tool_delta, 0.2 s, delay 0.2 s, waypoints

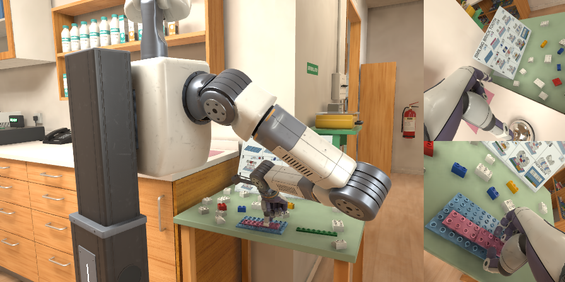R 186 428 1014, 0 100 0, 45 0 90, 14, tips 17 25 107, 18 64 108, 7 44 74, -10 40 66, -21 39 59. L -123 66 1336, 0 100 0, -92 0 -39, 72, tips 15 12 123, 15 -105 124, 7 -44 74, -10 -40 66, -21 -39 60. Base. Camera 447, 0 14 99, 100 3 0

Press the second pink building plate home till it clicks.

R500500502500500500494t501504500i500494500m500500500r500500499l500500500 L500500499500500499499t500500500i500500500m500500500r500500501l500500500 B500500500
